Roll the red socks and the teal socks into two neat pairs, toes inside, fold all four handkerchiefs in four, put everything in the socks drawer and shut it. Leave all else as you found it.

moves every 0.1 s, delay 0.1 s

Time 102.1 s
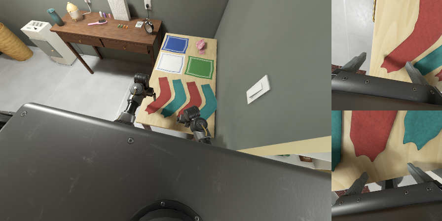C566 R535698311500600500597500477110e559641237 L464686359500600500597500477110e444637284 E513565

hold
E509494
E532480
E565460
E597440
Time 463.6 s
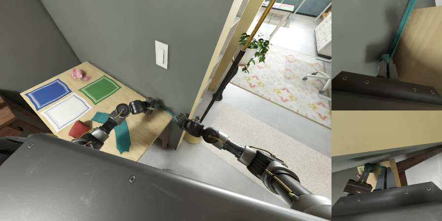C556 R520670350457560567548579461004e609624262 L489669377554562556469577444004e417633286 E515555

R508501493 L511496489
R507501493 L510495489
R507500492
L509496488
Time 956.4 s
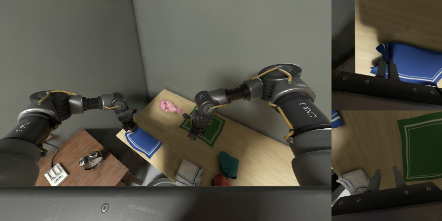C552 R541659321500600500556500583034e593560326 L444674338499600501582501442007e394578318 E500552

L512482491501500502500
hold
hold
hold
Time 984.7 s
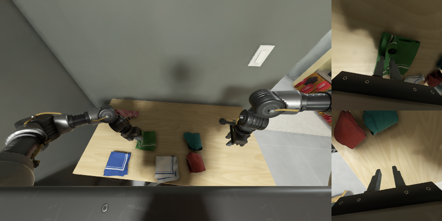C552 R584646309500600500526500597032e637551296 L457678325535594498594465495016e380595300 E500552

L497500500501500514500
L497500500500500515500
L497501500500500515500
L497503498501500515503e530492521
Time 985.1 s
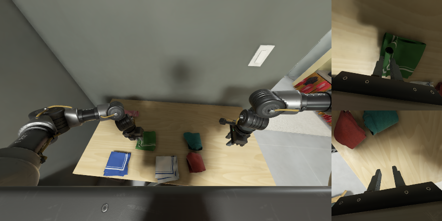C552 R584646309500600500526500597032e637551296 L455678325513599499599487495019e391592310 E500552

L497503498501500514500e531488522
L496502498501500514500e531486521
L494501498500500509500e519489514
L491500498e502491505
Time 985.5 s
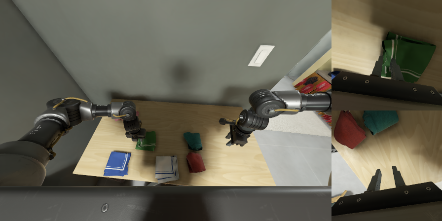C552 R584646309500600500526500597032e637551296 L454679325495600500600505495022e402587318 E500552

L488500497e493493500
L487500498e491492499
L488501498e491495498
L489498498500500500509
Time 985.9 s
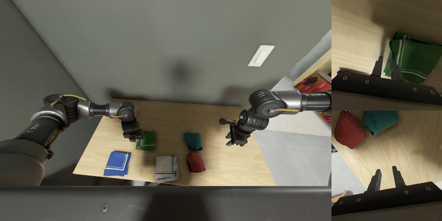C552 R584646309500600500526500597032e638551296 L449679324495600500600505495022e399584317 E500552

L492484499500500497500
L493470502500500495510
L488466513500500496500
L484469524e488465504
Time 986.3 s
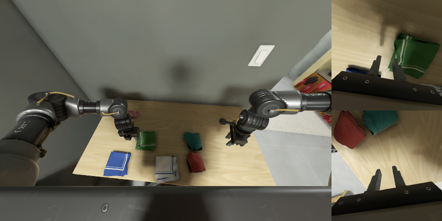C552 R584646309500600500526500597032e637551296 L445669326500600500600500495032e390578316 E500552

L482471531e491463505
L484472530e491469502
L490483518
L496493507
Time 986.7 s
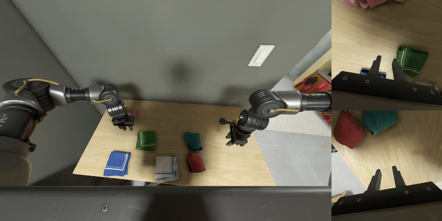C552 R584646309500600500526500597032e637551296 L438659337500600500600500495032e387565317 E500552

hold
L500500500
hold
L495500509500503500500
L484499526500508500500
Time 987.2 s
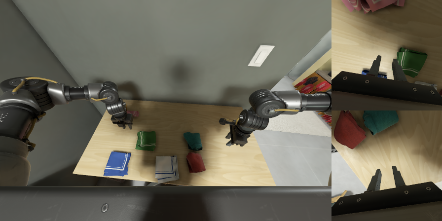C552 R584646309500600500526500597032e637551296 L438659337500600500600500494032e387565317 E500552

L476499538500512500500
L473499542500513500500
L474498542500513500500
L474498543500513500500
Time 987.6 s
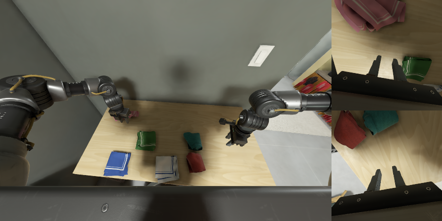C552 R584646309500600500526500597032e638551296 L429658353500600500598500478032e388563318 E500552

L474498542501513500500
L473498543501513500500e520493512
L479498534501510501500
L490498517501505501500
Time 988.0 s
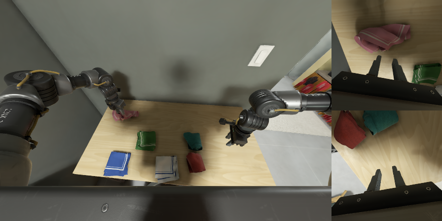C552 R584646309500600500526500597032e637551296 L418657371501600499592499460032e395561322 E500552

hold
hold
hold
L501503499500508500503
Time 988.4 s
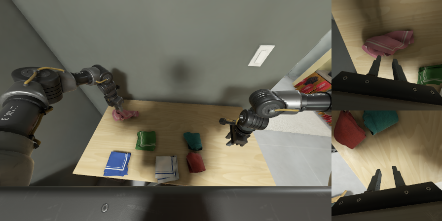C552 R584646309500600500526500597032e637551296 L416657373500600500591500458032e395560322 E500552

L503506498500515500500
L504507498500518500500
L504507498501519500500
L503506498501519500500
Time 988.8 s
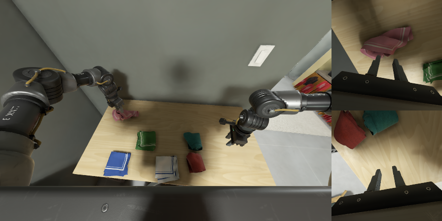C552 R584646309500600500526500597032e637551296 L418659372500600500580500440035e396561322 E500552

L503507497500518501500
L503506498500518501500
L504507498500519500503
L504506498501519500500
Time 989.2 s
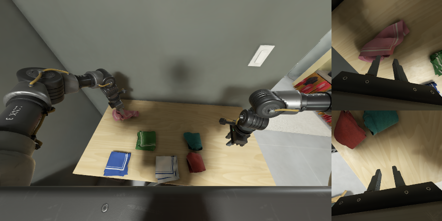C552 R584646309500600500526500597032e637551296 L419662371499600501561501421035e397561323 E500552

L504506497501518500504
L503506497500518500500
L503506498500518500500
L503506499501518500500e503497502
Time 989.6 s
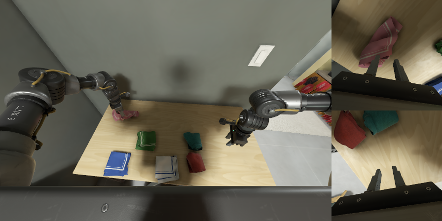C552 R584646309500600500526500597032e638551296 L421665370500600501537501407039e398562323 E500552

L503507498501518500500
L503506498500519500503
L503506497500518501500
L504506498501518501500
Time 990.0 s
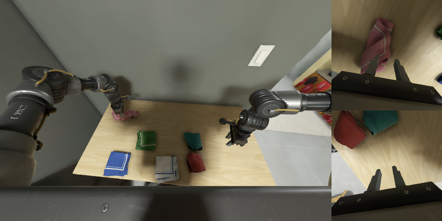C552 R584646309500600500526500597032e637551296 L422668370500600502511502401042e399561324 E500552

L504508498501517500500e500506499
L502513499500511500500e502514499
L500519499500504500500e504517499
L500522500
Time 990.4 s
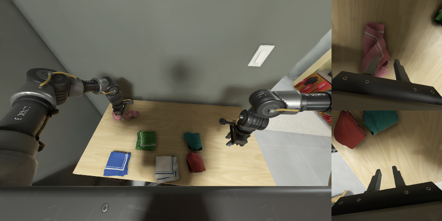C552 R584646309500600500526500597032e637551296 L423671369500600503492503400042e400564324 E500552

L500521500
L500517500
L500512500
L500505500
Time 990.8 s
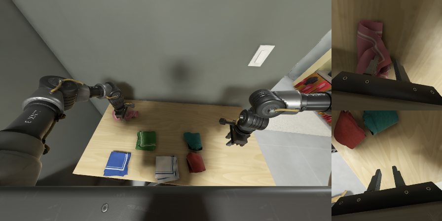C552 R584646309500600500526500597032e637551296 L423680369500600503491503400042e403571323 E500552

L500502500500500500493
L500501501
L500501503500500500486
L500501504
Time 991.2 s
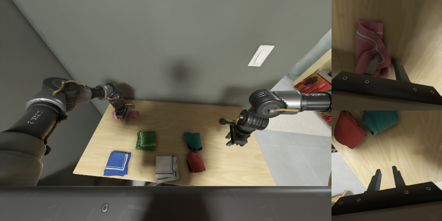C552 R584646309500600500526500597032e637551296 L423681370500600503491503400029e404572324 E500552

L500501503499500500492
L500501503
L500502504500500500493
L500502504
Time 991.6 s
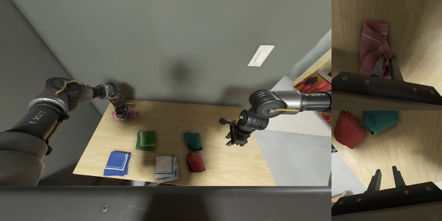C552 R584646309500600500526500597032e637551296 L423681371500600503491503400013e406572324 E500552

L500501504500500500494
L500502504500500500494
L500502504
L500502503
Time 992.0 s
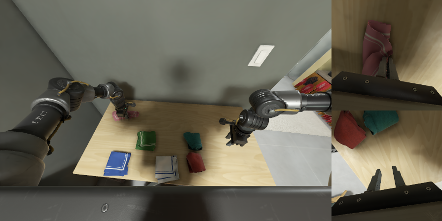C552 R584646309500600500526500597032e637551296 L423681373500600503491503400004e407573325 E500552

hold
hold
L502487497499500500500
L504473493
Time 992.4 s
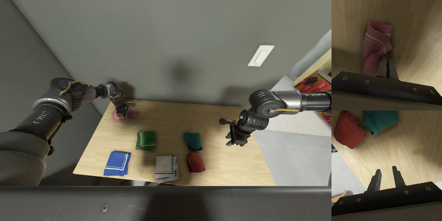C552 R584646309500600500526500597032e637551296 L423680373500600503491503400004e407571325 E500552

L504464492499500500495
L504463491498500500500
L504463491
L505466492
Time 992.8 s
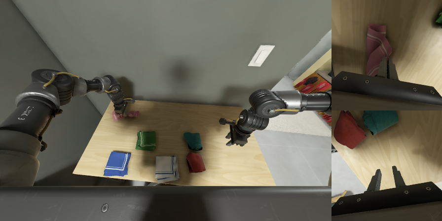C552 R584646309500600500526500597032e637551296 L425666370500600501491501400002e400560324 E500552

L502479495499500500500
hold
hold
hold
